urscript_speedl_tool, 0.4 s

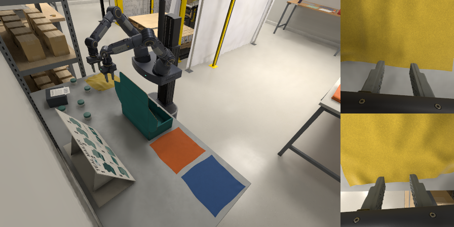R -518 824 1309, 0 100 0, -70 0 -72, 39. L -384 824 1188, 0 100 0, 69 0 72, 40. Base. Camera 885, 7 69 72, 99 -10 0

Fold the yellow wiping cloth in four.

speedl(in_tool([0.000, 0.005, 0.080, 0.01, 0.00, -0.09]), a=5) # right
rq_move(165) # right
speedl(in_tool([0.003, 0.002, 0.080, 0.01, 0.01, -0.08]), a=5) # left
rq_move(163) # left
set_base([0.000, 0.000, 0.000])
